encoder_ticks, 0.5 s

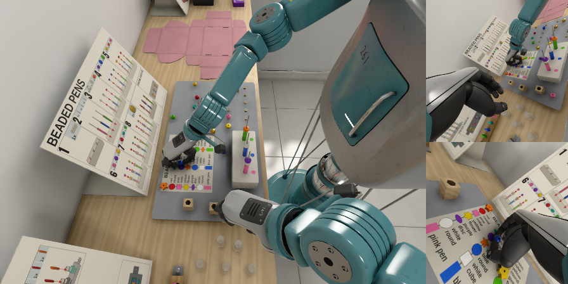R joints 62 -1 -89 54 30 -47 56, 557 53 5, 0 0 -100, 94 33 0, 6, tips 18 31 106, 18 59 108, 6 43 72. L joints 95 84 -102 133 66 -47 27, 392 280 212, 0 0 -100, -86 50 0, 20, tips 15 -29 125, 24 -64 125, 7 -65 126. Torso joints 359. Base. Camera 438 398 660, 2 -55 -84, -100 -3 -1
2758,2036,1035,2657,2391,1516,2686,6,18,31,106,18,59,108,6,43,72,3125,3006,892,3565,2794,1516,2355,20,15,-29,125,24,-64,125,7,-65,126,359,0,0,2048

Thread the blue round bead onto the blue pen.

2763,2042,1037,2672,2393,1505,2687,3,18,33,106,18,58,108,6,43,71,3125,3006,892,3565,2794,1515,2355,20,15,-29,125,24,-65,125,7,-65,126,359,0,0,2048
